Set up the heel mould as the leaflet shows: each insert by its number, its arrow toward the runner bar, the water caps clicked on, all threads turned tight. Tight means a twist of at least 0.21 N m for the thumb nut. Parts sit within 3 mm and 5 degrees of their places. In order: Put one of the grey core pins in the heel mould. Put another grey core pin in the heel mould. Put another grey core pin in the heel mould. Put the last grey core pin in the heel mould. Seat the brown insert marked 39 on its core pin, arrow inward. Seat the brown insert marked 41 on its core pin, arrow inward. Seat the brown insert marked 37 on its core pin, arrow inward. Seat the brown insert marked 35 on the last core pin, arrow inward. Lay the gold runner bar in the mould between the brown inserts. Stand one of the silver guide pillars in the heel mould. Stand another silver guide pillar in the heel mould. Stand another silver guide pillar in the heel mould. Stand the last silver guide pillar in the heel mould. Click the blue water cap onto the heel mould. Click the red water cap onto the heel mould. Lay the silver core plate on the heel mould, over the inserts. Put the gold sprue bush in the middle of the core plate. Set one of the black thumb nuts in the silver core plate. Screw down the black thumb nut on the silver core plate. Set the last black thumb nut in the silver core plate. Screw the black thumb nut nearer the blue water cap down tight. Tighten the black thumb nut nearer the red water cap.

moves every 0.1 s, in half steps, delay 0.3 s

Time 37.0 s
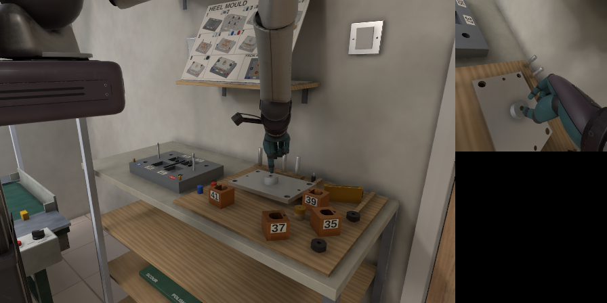C517 R537572463506600502517497598010t515529625i515565626m506543574r490540566l478539559e518454378

R642494460490564486500
R640494460490566486500
R640494460488566487500
R633494464488562489500
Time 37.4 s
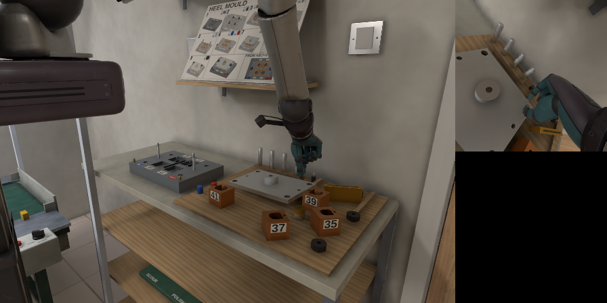C517 R559573455511599496545499589010t515529625i515565626m506543574r490540566l478539559e515447393

R620494468489556491500
R594496478491546492500
R564502485492532494500
R537506491494520495500
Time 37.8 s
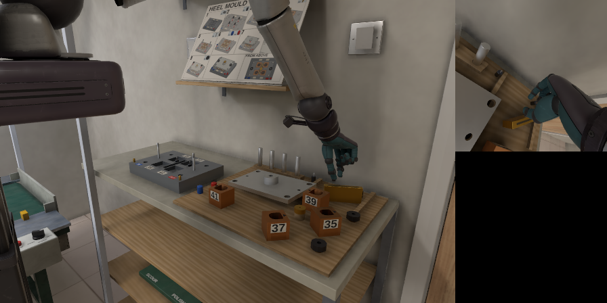C517 R582573448513598485574500567010t515529625i515565626m506543574r490540566l478539559e510451411

R517510495
R506508498
R499506498
hold
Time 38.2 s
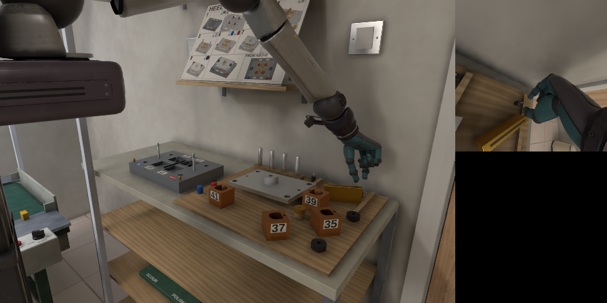C517 R595573445512597478587500550010t515529625i515565626m506543574r490540566l478539559e507460419

hold
hold
hold
hold
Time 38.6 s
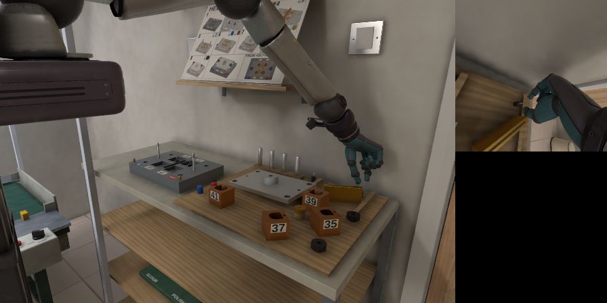C517 R596574445513597477587500549010t515529625i515565626m506543574r490540566l478539559e506462420

hold
R498500499
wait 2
R498520499t500499500i500501500
R496542499
R496552499
R498546501500500500500
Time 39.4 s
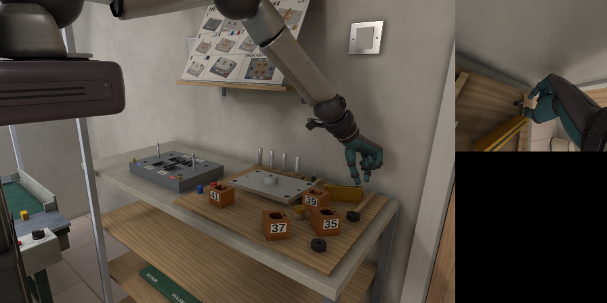C517 R596575445513597477587500549010t515529625i515565626m506543574r490540566l478539559e506462420

R498528499
hold
hold
hold
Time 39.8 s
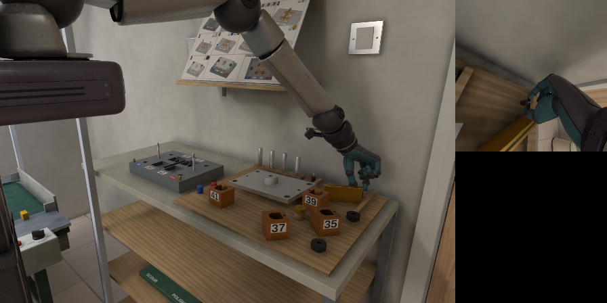C517 R596582445512597477587500549011t515528625i515565626m506543574r490540566l478539559e506469421

Rt500506500i500494500
hold
Rt500506500i501494500
Rt500506500i501493500
Rt500502499i500497499
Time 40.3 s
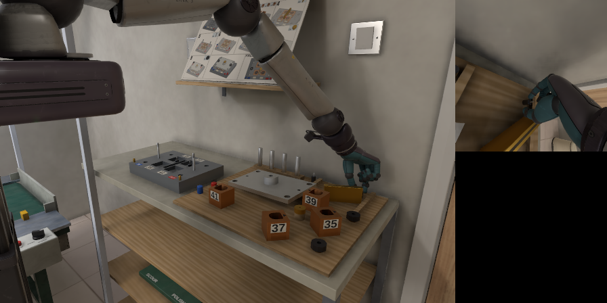C517 R596584445512597477587500549010t515529625i515565626m506543574r490540566l478539559e506470421

Rt500507497i501493497m500500499r500500499
Rt501512495i502488495m500500497r500500497l501501498
Rt501516495i502486495
Ri502486495m500500497r500500497l501501497
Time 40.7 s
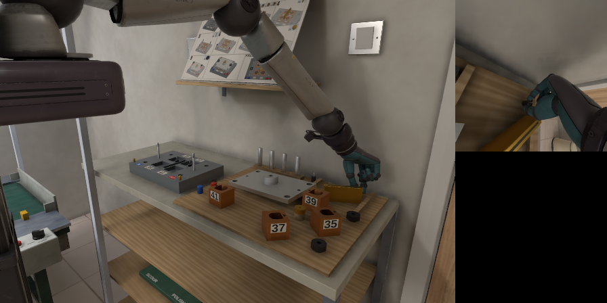C517 R596583445513597477587500549003t515533625i516559627m506543574r490540566l478539559e506470421

Rt501514496m500500497r500500497
Rm500500497r500500497l500500498
Rm500500497r500500497l500500498
hold
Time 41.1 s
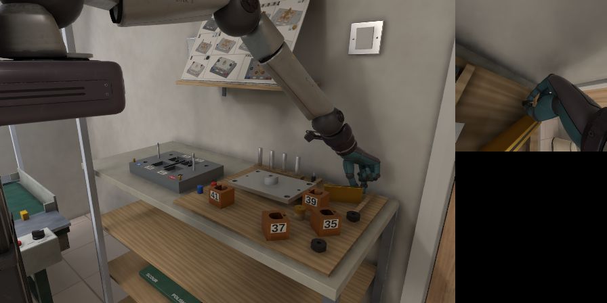C517 R596584445512597477587500549001t515535624i516559625m506544571r490540563l479540557e506470421

Rm500500497r500501497l500501498
hold
R494482500500498500500
R486454502500494500500t502514496m500500497r500501498l500501498
R461434508500484500500
R424434517500468500500
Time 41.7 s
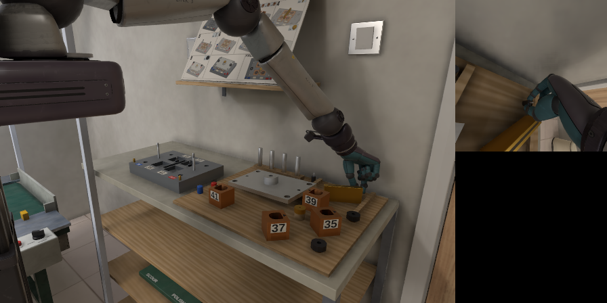C517 R596584445512597477587500549001t515535624i516559625m506544566r490541558l479541553e506470421

R387446526500452500500m500501499r499501499l500500499
R365458530502444499500
R355466533502438499500
R352470534502438499500e481420487
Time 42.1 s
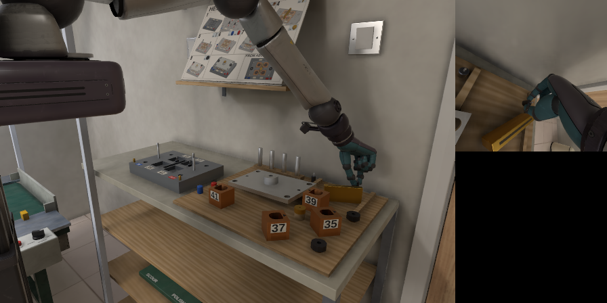C517 R591576446514596478584500555001t515535624i516559625m506544564r490541556l478542552e505459421

R352472534502438501500e481430487
R352472534502438501500
R352474534502440501500
R352476534502444501500
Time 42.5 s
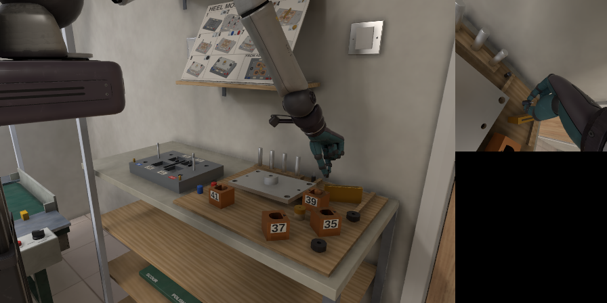C517 R569570450522596484562499579002t515535624i516559625m507545563r490542556l478542551e502443420

R354476535502448501500
R355478537502452501500
R356478541501458502500
R356480543501464502500
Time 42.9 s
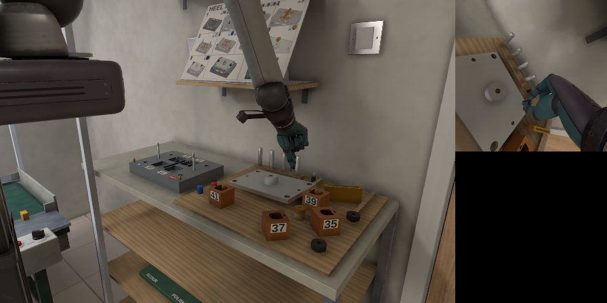C517 R546565456526596493533498594002t515535624i516559625m507545563r490542556l478542551e497433420

R359482544501468502500
R359484546501474502500
R360486548500478500500
R360486550500484500500
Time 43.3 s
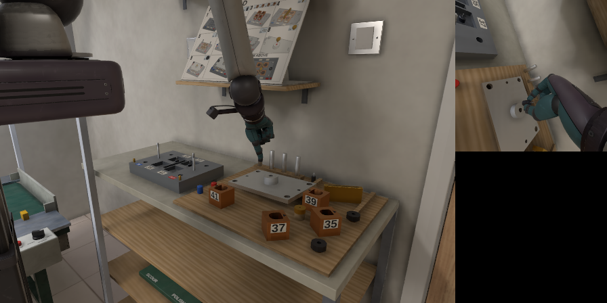C517 R523562463526596500509498600002t515535624i516559625m507545563r490542556l478542551e490427424

R361488552500488500500
R362490554
R362490556
R362490556
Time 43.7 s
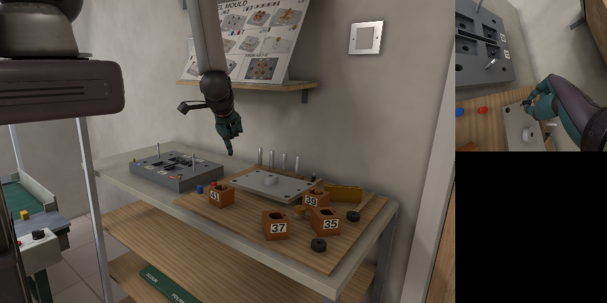C517 R500559471526597504496497600002t515535624i516559625m507545563r490542556l478542551e479423432

R362490556
R362490556
R366494555
R370500554
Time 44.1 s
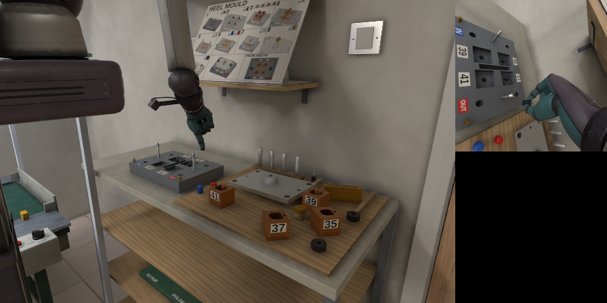C517 R478558480526597504493498600002t515535624i516559625m507545563r490542556l478542551e463421441

R383516548
R401534540
R427552528
R455562516
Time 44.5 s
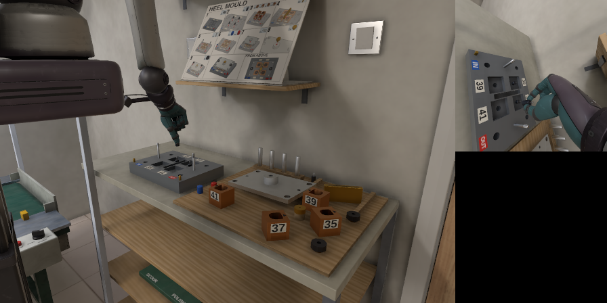C517 R456557489526597504493498600002t515535624i516559625m507545563r490542556l478542551e443420446

R477568507
R490570501
R496562499
R499550498
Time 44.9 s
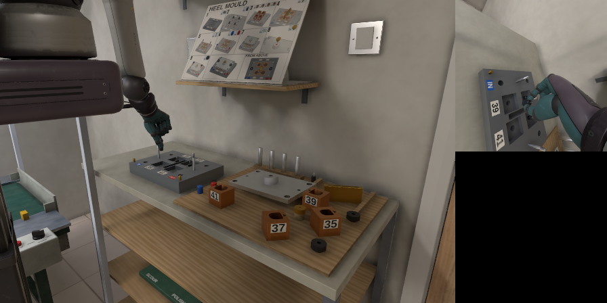C517 R442564494526597504493498600002t515535624i516559625m507545563r490542556l478542551e430427452

R499534498
R499520496
R499512496
hold
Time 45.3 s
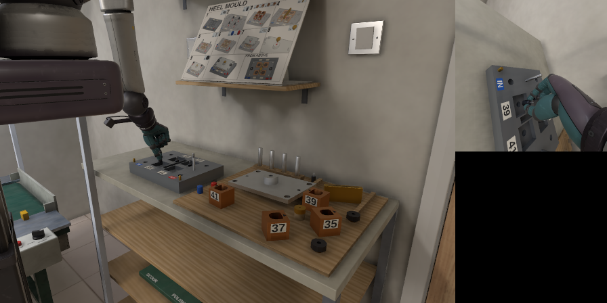C517 R441575495526597504493498600002t515535624i516559625m507545563r490542556l478542551e430437456

hold
R501500498
hold
hold
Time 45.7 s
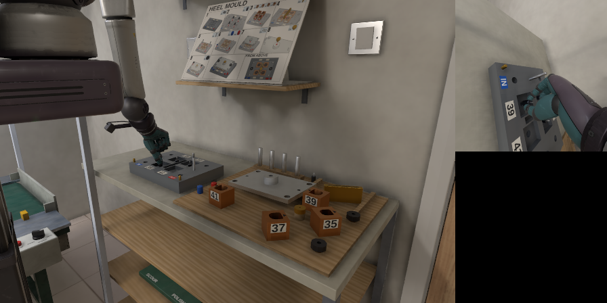C517 R441578495526597504493498600002t515535624i516559625m507545563r490542556l478542551e430440457

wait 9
R501500498
R501502498498500499500
R501504498
R499504498
R499504498
hold
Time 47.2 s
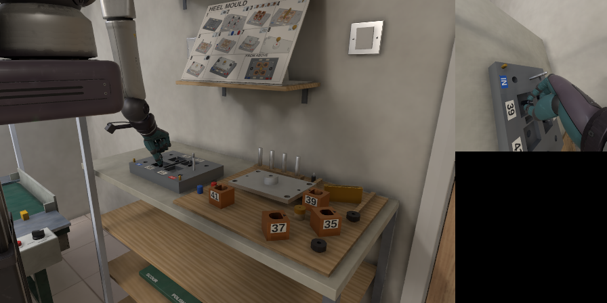C517 R442578495526597504493498600002t515535624i516559625m507545563r490542556l478542551e430441457

R499504498
R499504498
R499504498
hold
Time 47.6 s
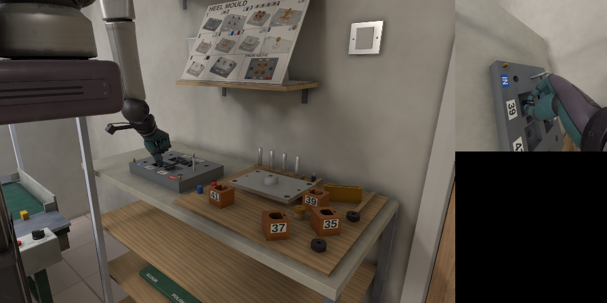C517 R442579495526596503493499600002t515535624i516559625m507545563r490542556l478542551e429441458

hold
hold
R501504498
R501508498501500502500
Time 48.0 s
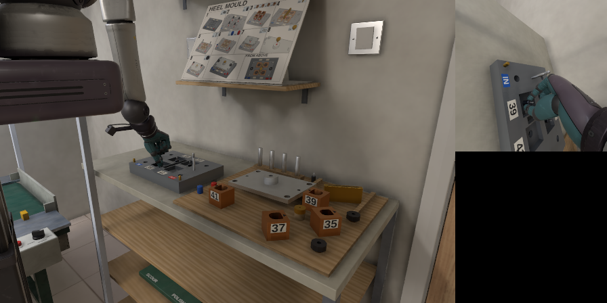C517 R442580495526596503493499600002t515535624i516559625m507545563r490542556l478542551e429442458

hold
R499504496
hold
hold
hold
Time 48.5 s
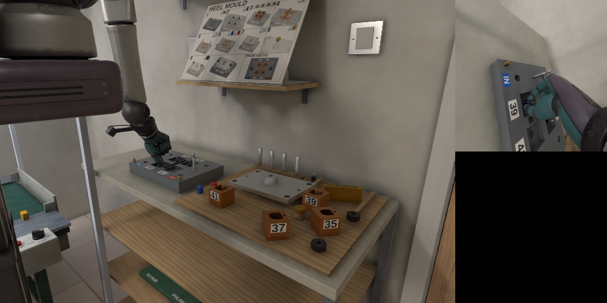C517 R442581495526597503493499600002t515535624i516559625m507545563r490542556l478542551e430443458

Rt502510497i502489497r500501500
Rt501503499i501496499
Rt500499500i500501500r500499500
Rt500497500i500503500r500499500
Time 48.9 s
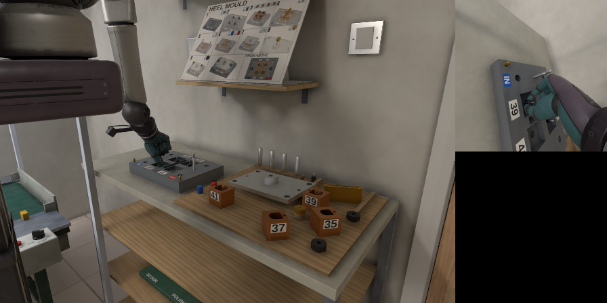C517 R442581495525597503493499600002t515535624i516559625m507545563r490542556l478542551e430443458

Rt500495500i499505500
hold
hold
Rt500497500i499503500
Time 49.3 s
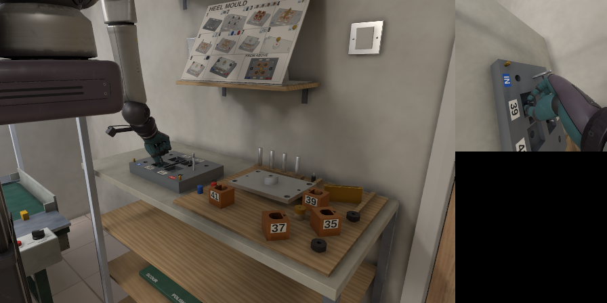C517 R441581495525597503493499600004t515534624i516560626m507545563r490542556l478542551e430443458

Rt501497500
hold
R501496498
R501470498
R503438497t501498501
R511408495501502502500t500500501i500499500m500498503r500500503l500499503
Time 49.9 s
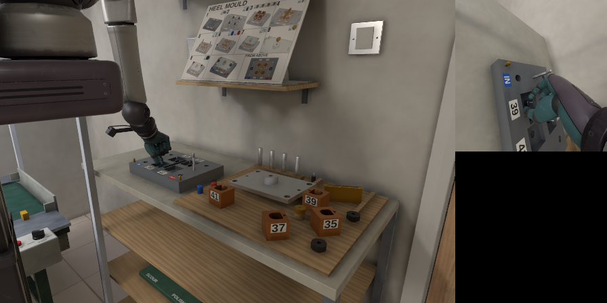C517 R441581495525597503493499600010t515529624i515565625m507545563r490542556l478542551e430443458

R522394489499506504500m500498505r500499503
R549398477498514509500t499502500m500499507r500499507l501498506
R575412465500522515500
R601442453501528518500m500500503l500500503
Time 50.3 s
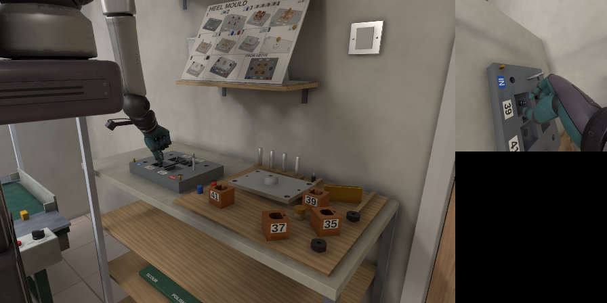C517 R442574495525597503493499600012t515527625i515566626m507544563r490542557l478541551e431436456

R619472444501534523500m500500502r500500502l500500502
R628496441503536524500m500500502r500500502
R634510439503538524500m500500502r500500502l501499502
R634516437506536525500m500500502r500500502
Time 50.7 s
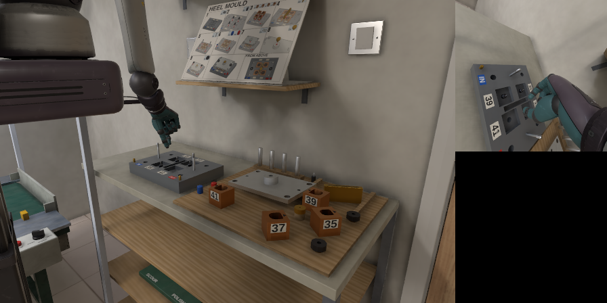C517 R452560490519598501503499600010t515529625i515565626m507543570r490541563l478539557e442422448

R633518435507536525500m500500502
R635516437509538524500
R636516438509538522500m499501502
R635518441509536522500
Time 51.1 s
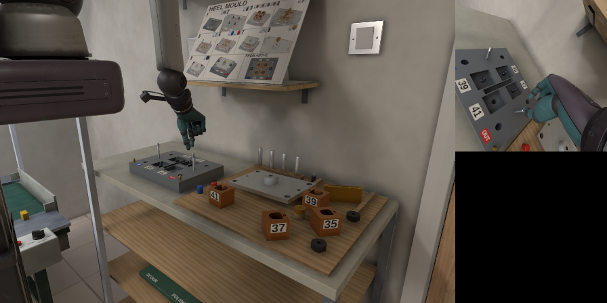C517 R473560481506600499523499597010t515529625i515565626m507543572r490540565l479539559e466422440

R636518445510534520500
R639518448510532518500
R641516456511528516500
R642514464510526514500
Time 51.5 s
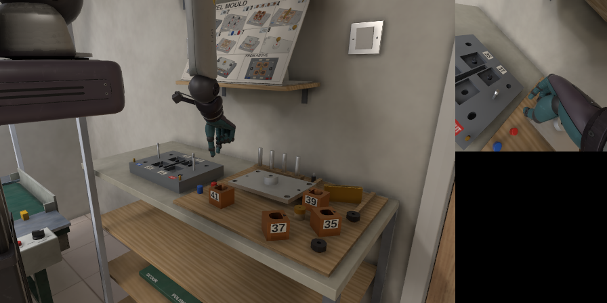C517 R494563473493600504543500590010t515529625i515565626m506543574r490540566l479539559e489426425

R643514470510522512500
R644512480509518510500
R645512490506514507500
R644510501505510503500
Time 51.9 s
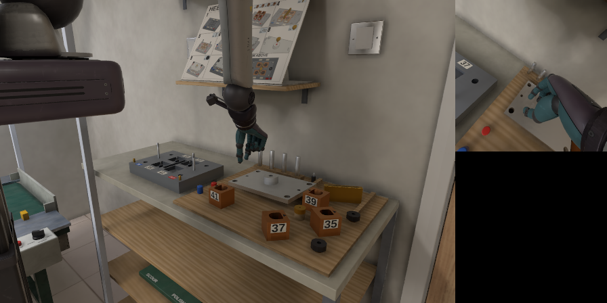C517 R516566466484598511557500582010t515529625i515565626m506544575r490540566l479539559e506434405

R645508511
R645506517502504499500
R643506518
R628508516
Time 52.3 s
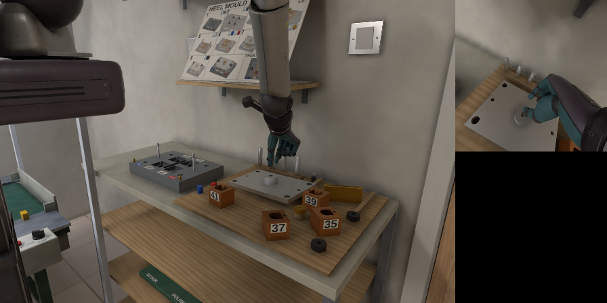C517 R539569465480597516564500577010t515529625i515565626m506544575r490540566l479539559e517448384

R606512512
R569520508
R537524504
R513522500
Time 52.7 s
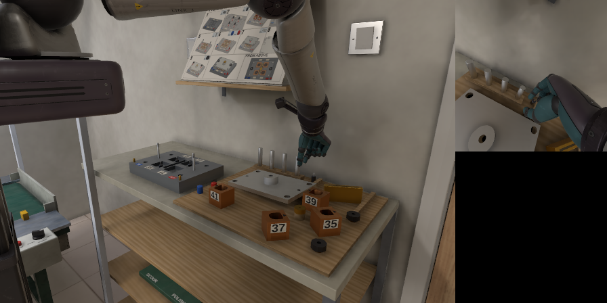C517 R562570469480597517565500576010t515529625i515565626m506544575r490540566l479539559e520470375

R502514499
R500508500
hold
hold
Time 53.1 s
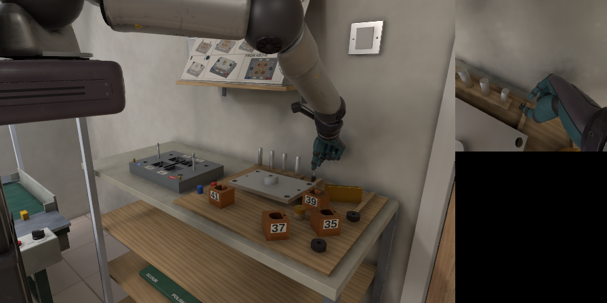C517 R571574470480597517565500576010t515529625i515565626m506544575r490540566l479539559e519481377

hold
hold
hold
hold
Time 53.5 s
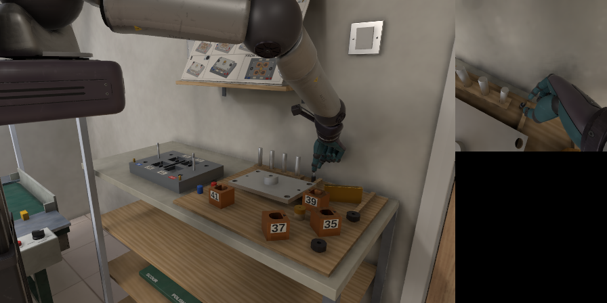C517 R572575470481597517565500576010t515529625i515565626m506544575r490540566l479539559e519482377

R496498501
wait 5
Re503484516
Re503472524
Re503464532
Re502464535
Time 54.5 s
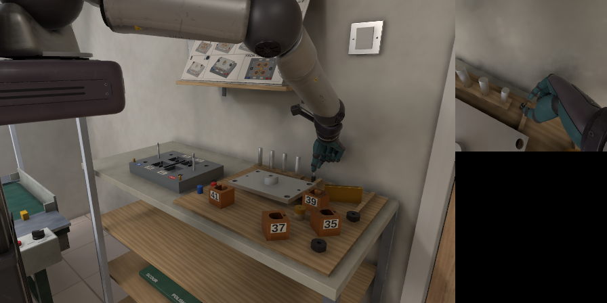C517 R571575471481597517565500576010t515529625i515565626m506544575r490540566l479539559e519482378

Re500466534
Re500470535
Re499472538
hold
